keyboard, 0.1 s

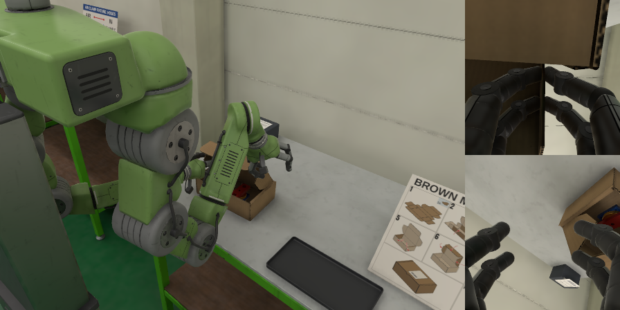R 125 582 839, 39 83 40, -92 39 9, 66, tips 19 -41 147, 18 41 147, -18 41 146, -18 -41 146. L -72 702 1049, 56 25 79, -82 4 56, 0, tips 19 6 145, 18 -6 145, -18 -7 146, -18 5 145. Base. Camera 1614, 0 54 84, 100 0 0

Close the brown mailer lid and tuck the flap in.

R> a5 r8 w11 k4 q6 j1
